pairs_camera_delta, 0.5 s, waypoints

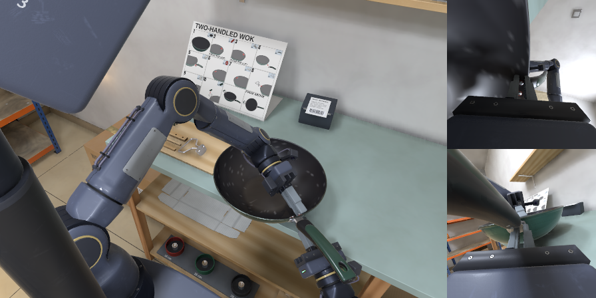R 201 191 804, -35 -81 48, 90 -15 40, 7. L 198 158 814, 49 80 -36, 16 -48 -86, 10. Base. Camera 746, 0 -74 -67

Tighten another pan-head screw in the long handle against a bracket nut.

R: position x=+0 y=-1 z=+0 rotation rx=+0.1 ry=+0.0 rz=+0.0 grip=-3 | L: position x=-1 y=+0 z=-5 rotation rx=+17.5 ry=+40.7 rz=-19.6 grip=-4 | base forward=+0 left=+0 turn_left=+0.0
